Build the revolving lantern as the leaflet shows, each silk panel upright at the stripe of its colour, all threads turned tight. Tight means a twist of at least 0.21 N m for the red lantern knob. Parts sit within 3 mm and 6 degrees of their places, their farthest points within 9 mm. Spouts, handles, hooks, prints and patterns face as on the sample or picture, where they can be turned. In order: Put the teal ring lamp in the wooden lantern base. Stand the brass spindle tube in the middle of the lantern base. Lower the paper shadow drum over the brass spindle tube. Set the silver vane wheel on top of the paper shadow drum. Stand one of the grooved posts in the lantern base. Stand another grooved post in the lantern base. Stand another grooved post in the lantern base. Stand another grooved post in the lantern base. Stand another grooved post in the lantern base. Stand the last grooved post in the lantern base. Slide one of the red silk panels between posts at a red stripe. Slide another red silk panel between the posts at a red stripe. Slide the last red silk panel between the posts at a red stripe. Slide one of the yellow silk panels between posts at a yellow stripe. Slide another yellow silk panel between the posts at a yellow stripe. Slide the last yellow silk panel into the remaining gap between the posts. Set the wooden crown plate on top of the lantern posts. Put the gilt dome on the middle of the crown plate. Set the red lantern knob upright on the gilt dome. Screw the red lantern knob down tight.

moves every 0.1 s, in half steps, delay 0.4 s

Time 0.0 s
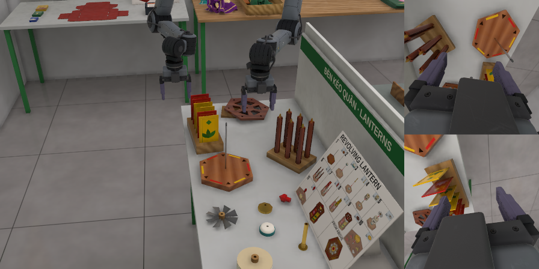C532 R466697647500600500400500490094e446642725 L544688603500600500401500490094e582643685

hold
B500500497
B500500489
B500500477
B500500466
B500500456
B500500447
B500500439
B500500433
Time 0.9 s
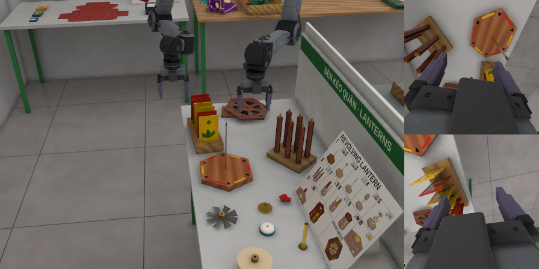C532 R463697649500600500400500494094e447642728 L540688603500600500400500493094e581643683

B500500428
B500500425
B500500424
B500500424
B500500426
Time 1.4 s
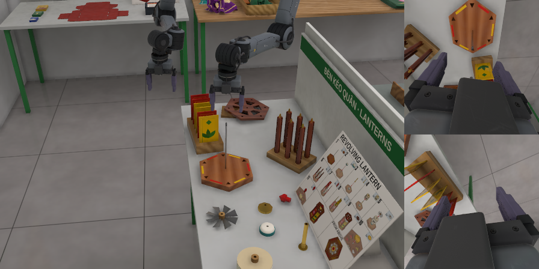C532 R449697667500600500402500518094e451642746 L512688604500600500402500517094e572643674

B500500430
B500500435
B500500442
B500500450
B500500460
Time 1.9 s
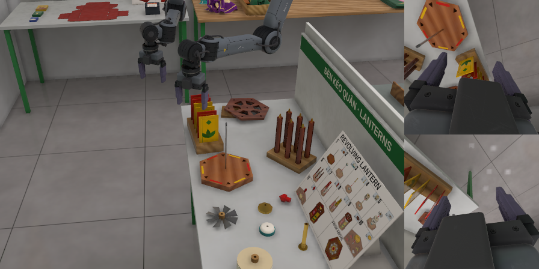C532 R438697694500600500411500545094e462642768 L480689615500600500411500545094e557643664

B500500470
B500500481
B500500492
hold
hold
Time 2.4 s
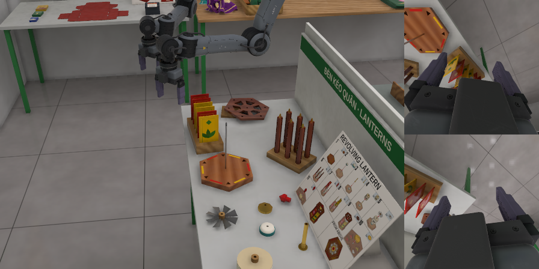C532 R435697712500600500421500561094e474642782 L462689627500600500421500561094e545643660

R500502500 L500502500 B500500500
R500512500e500512500 L500512500e500512500
R500524500e500526500 L500526500e500526500
R500536500e500536500 L500538500e500536500
R500546500e509542495 L500546500e500540500
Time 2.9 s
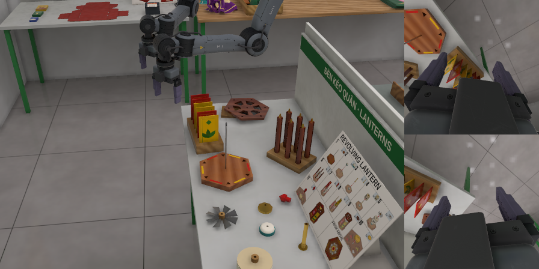C532 R435697715500600500423500564094e476642784 L459688629500600500423500563094e543643660

R500550500e512544492 L500548500e500542500
R501546501e506542497 L500544500e500542500
R500542500e501542499 L500542500e500542500
R500540500e500542500 L500540500e500542500
R500540500e497540500 L500540500e500542500
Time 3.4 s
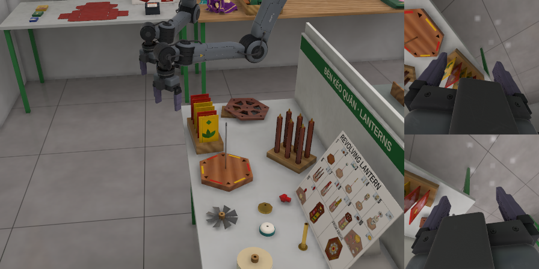C532 R434707715500600500423500564094e478650783 L459698629500600500423500564094e543650660

R500540500e496540501 L500538500e500540500
R500540500e500540500 L500540500e500540500
R500540500e500540500 L500540500e500540500
R500540500e500540500 L501540501e500540500
R500538500e500540500 L500538500e500540500
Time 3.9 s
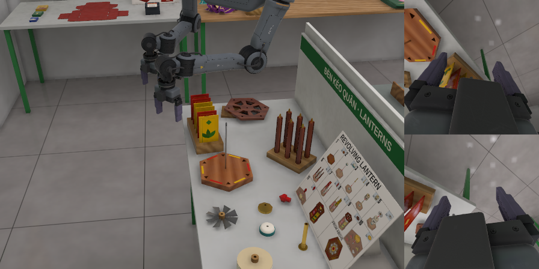C532 R435718715500600500423500564094e479662783 L459710629500600500423500563094e543662660

R500534500e493538504 L500534500e500540500
R500524500e483532510 L500524500e499536499
Re488516508
hold
R500500500
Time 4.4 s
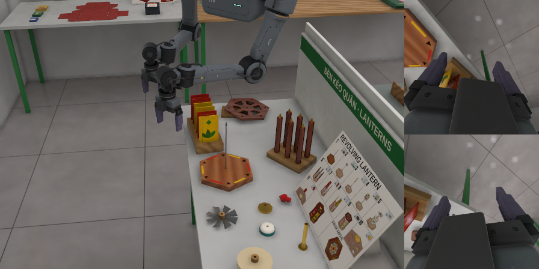C532 R435729715500600500423500564094e479673782 L459721629500600500423500563094e544673660

hold
hold
L518500481497496503478
L540498458491494505500
L558500439488492508500
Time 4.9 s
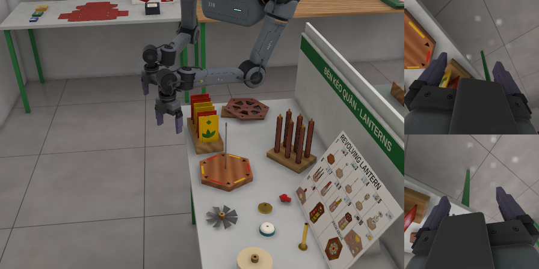C532 R434731715500600500423500564094e476677784 L459723629500600500423500564094e543678660

L566498430487490509500
L571498427487488509500
L573496426485488511500
L574496427484488509500
L576498429484488509500
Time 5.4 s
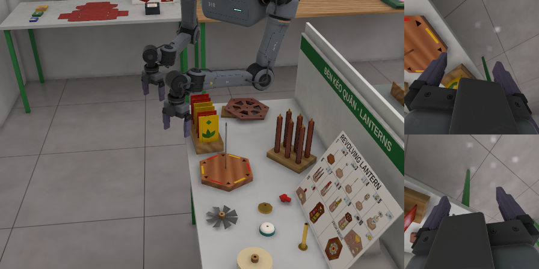C532 R435731715500600500423500564094e477677784 L468723619495600493420500559087e551680658

L574498427485490508500
L576498429485490508500
L574502427484488509500
L576508429483488508500
L573516428484488506500
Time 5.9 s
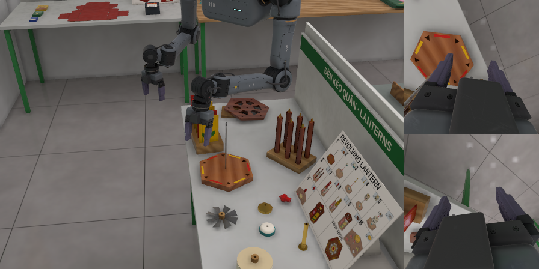C532 R434731715500600500423500564094e477677784 L487722600488597480414500551072e570683658

L571522427484488506500
L570530428484490506500
L567536428484490506500
L564540428484488506500e513498496
L562540425483488505500e515498487
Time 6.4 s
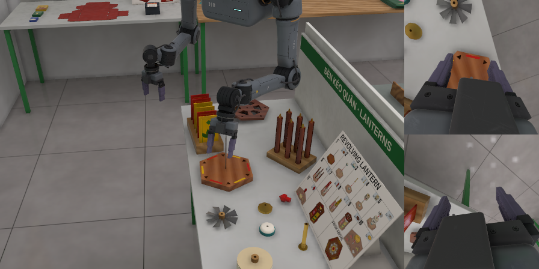C532 R435731715500600500423500564094e477677784 L509724578484591463408500540072e580683663

L562538422484490503500
L559538425484490503500
L556538422483490505500
L553538419484490503500
L551536419484490503500
